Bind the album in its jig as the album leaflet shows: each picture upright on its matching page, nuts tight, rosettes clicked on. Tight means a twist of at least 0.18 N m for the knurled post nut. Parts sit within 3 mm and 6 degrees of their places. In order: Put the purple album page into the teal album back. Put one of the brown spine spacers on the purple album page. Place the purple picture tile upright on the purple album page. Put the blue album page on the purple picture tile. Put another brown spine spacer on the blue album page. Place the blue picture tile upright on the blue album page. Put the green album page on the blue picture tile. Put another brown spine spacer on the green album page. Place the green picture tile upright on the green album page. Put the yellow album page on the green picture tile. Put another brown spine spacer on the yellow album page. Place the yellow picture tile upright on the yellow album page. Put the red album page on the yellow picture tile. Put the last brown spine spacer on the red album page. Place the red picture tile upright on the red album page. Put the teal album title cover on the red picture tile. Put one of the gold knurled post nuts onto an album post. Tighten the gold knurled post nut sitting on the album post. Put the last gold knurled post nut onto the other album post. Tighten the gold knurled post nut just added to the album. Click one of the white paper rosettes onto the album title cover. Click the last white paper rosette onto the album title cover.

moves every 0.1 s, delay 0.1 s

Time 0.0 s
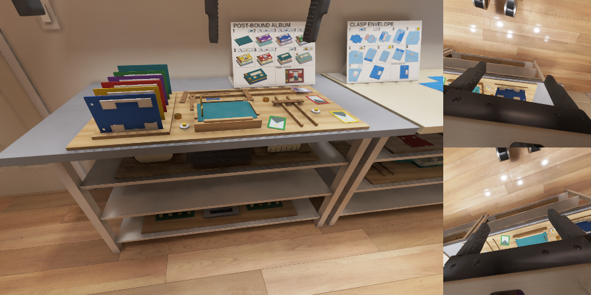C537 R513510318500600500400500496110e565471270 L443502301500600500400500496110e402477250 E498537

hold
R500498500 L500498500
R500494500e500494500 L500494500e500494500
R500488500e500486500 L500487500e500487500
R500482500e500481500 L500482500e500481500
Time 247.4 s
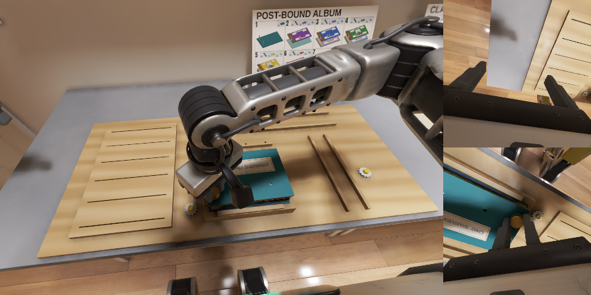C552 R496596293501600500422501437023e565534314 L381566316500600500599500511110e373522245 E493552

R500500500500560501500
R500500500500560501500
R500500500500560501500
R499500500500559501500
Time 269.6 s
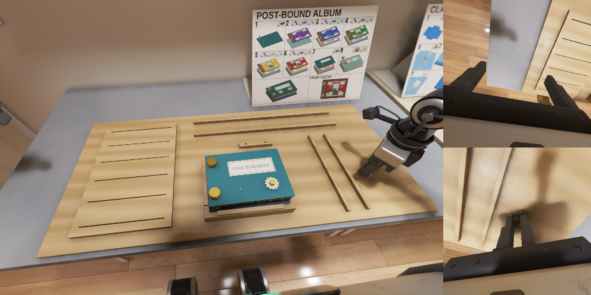C552 R598611316500600501574499567012e628531255 L381566316500600500599500511110e373522245 E493552

hold
hold
R499488500
R496475499500498500500
R485467496500495500500
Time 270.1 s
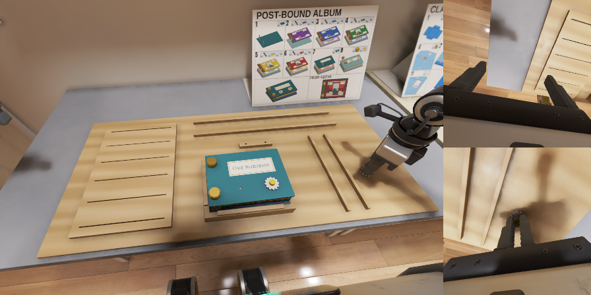C552 R597608316500600501574499567011e628531254 L381566316500600500599500511110e373522245 E493552

R473464494500492500500
R464461492499489500500
R457461491499487500500
R451468489499485500500
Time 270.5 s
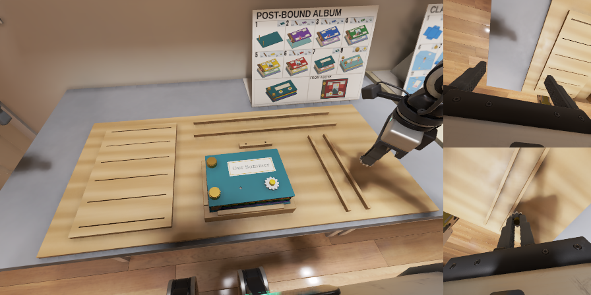C552 R585592313500600501564499577011e628530254 L381566316500600500599500511110e373522245 E493552

R446476488500484500500e491502534
R442486488500483500500e485502543
R441493487500482500500e479504548
R440499487499481500500e473507552
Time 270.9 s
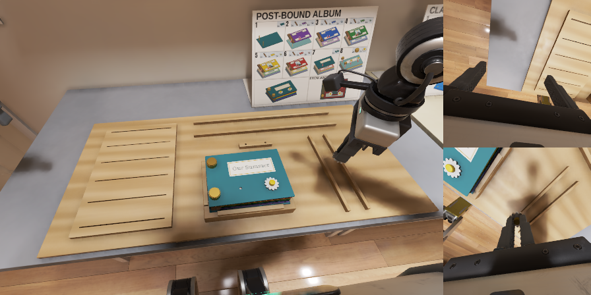C552 R561583308501600501543499590011e624531268 L381566316500600500599500511110e373522245 E493552

R440502487499482500500e463506555
R440505487500482501500e457506552
R440507487500482501500
R443511487500483501500
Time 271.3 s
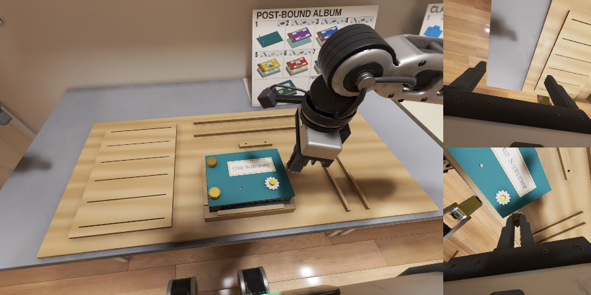C552 R535584302501600501517499599011e609534291 L381566316500600500599500511110e373522245 E493552

R449515489500485501500
R465518492500489501500
R482517496500494500500
R493511499
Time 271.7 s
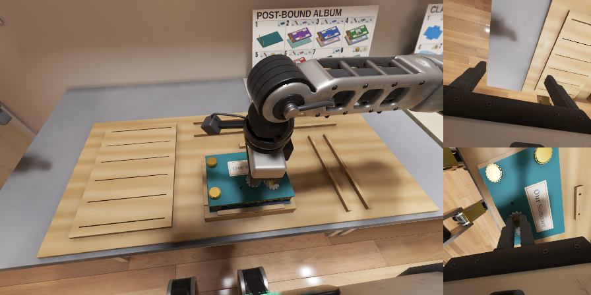C552 R517590298501600501497499600011e589539306 L381566316500600500599500511110e373522245 E493552

hold
hold
hold
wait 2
R497501499500505501500
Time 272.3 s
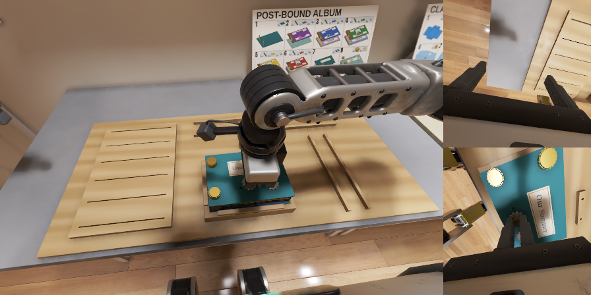C552 R515592298501600501497499600011e587540307 L381566316500600500599500511110e373522245 E493552

R493503498499511501500
R491504498499514500500
R491503499500514500500
R494504499500509500500
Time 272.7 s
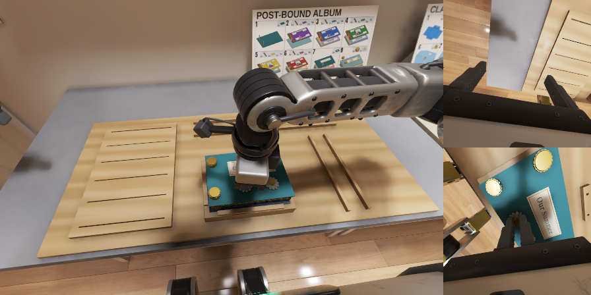C552 R513593297500600500513500599011e584542307 L381566316500600500599500511110e373522245 E493552

R497505499500505500500
R499505499
R500505500
R500505500
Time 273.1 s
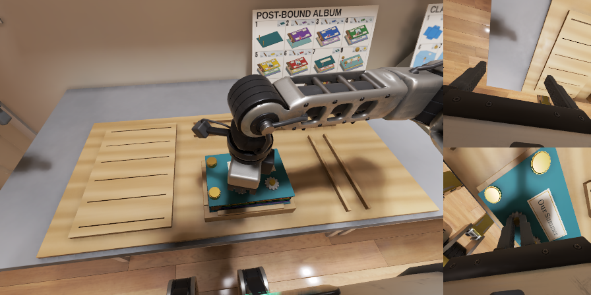C552 R511595297500600500520500598011e583543308 L381566316500600500599500511110e373522245 E493552

R500505500
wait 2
R501503500
R501501500
R501499500
R501498500
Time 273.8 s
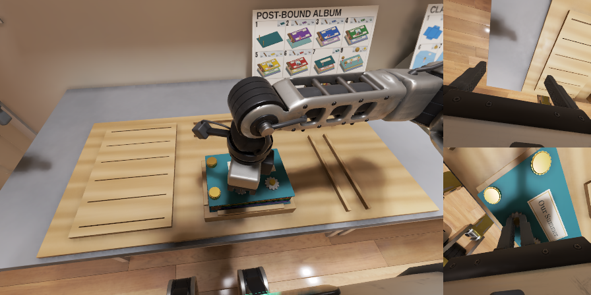C552 R511596297500600500520500598011e583544308 L381566316500600500599500511110e373522245 E493552

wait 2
R501499500
R501500500500500500511
hold
R500500500
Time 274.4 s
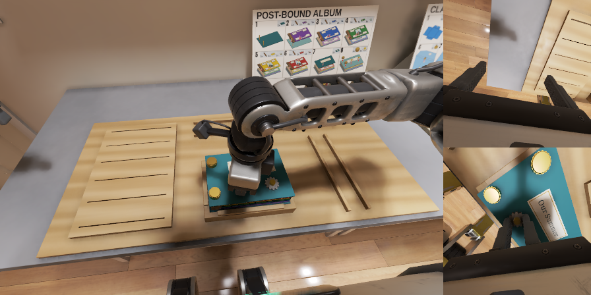C552 R511596297500600500520500598022e583544308 L381566316500600500599500511110e373522245 E493552

hold
R500499500
R500493500
R500487500
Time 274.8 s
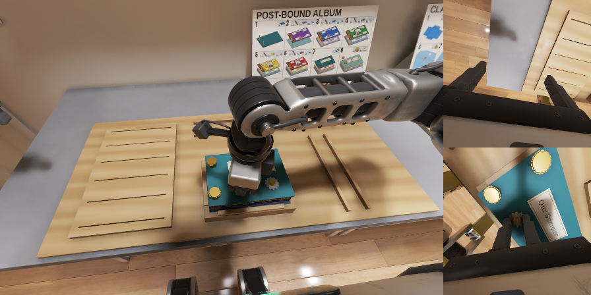C552 R511595297500600500520500598022e583544308 L381566316500600500599500511110e373522245 E493552

R500485500
R500488500
R500493500
hold
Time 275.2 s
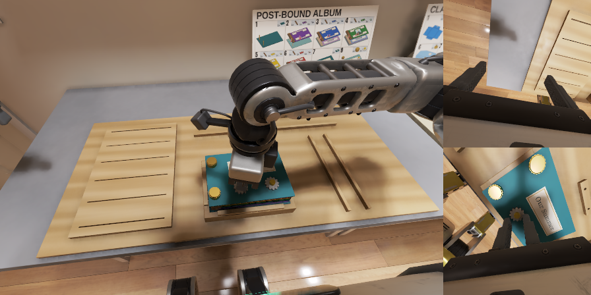C552 R511590297500600500520500598022e583541308 L381566316500600500599500511110e373522245 E493552

hold
hold
R509495504
R520488510
R531482516
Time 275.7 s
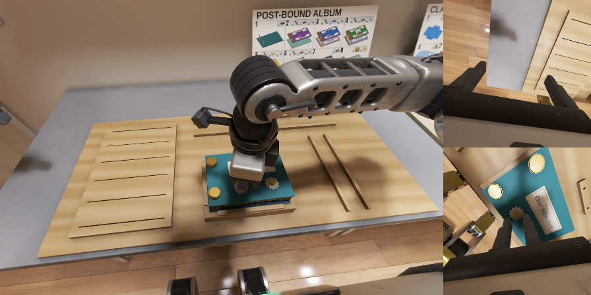C552 R513589297500600500520500598022e584540308 L381566316500600500599500511110e373522245 E493552

R538478519
R542475521
R544475522
R541476521e532485474
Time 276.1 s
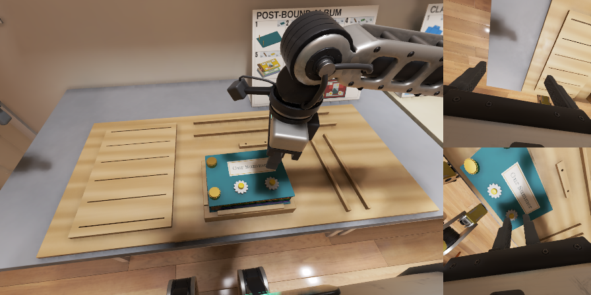C552 R528579305499600500520500598022e600534299 L381566316500600500599500511110e373522245 E493552

R537478519
R529483514
R520489510
R510495505
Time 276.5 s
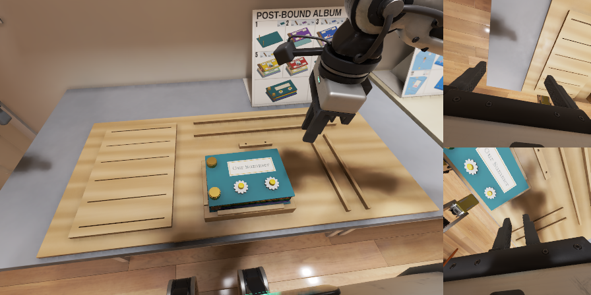C552 R544570313499600500520500598022e611530289 L381566316500600500599500511110e373522245 E493552

hold
R500500500
hold
hold
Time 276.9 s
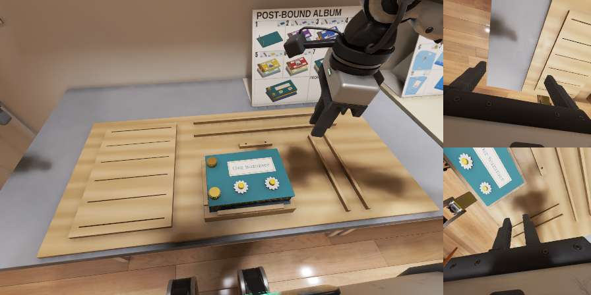C552 R547569314499600500520500598022e612529288 L381566316500600500599500511110e373522245 E493552

hold
hold
hold
hold
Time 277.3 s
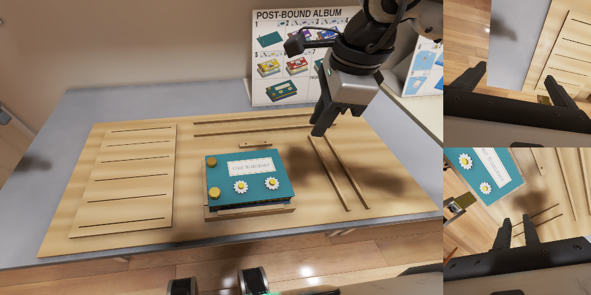C552 R547569314500600500520500598022e612529288 L381566316500600500599500511110e373522245 E493552

hold
hold
hold
hold
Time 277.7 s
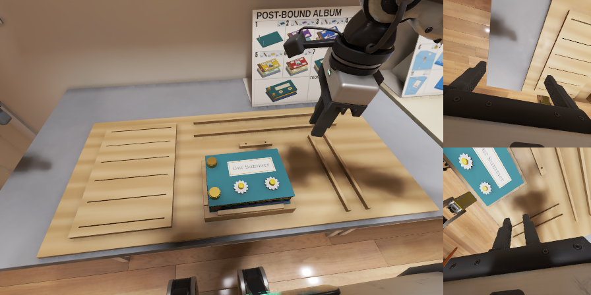C552 R547569314500600500520500598022e612529288 L381566316500600500599500511110e373522245 E493552

done
